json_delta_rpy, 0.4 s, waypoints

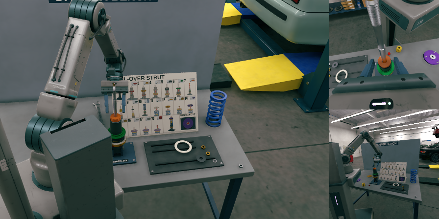R 241 -317 252, -61 36 -71, 52 86 0, 56. Base. Camera -647 177 1053, 60 -51 -62, -61 -79 6

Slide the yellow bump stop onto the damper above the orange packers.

{"arm": {"position": {"x": 38.6, "y": 33.4, "z": 10.0}}, "base": {"forward": 0.1, "left": -0.1, "turn_left": 0.0}}
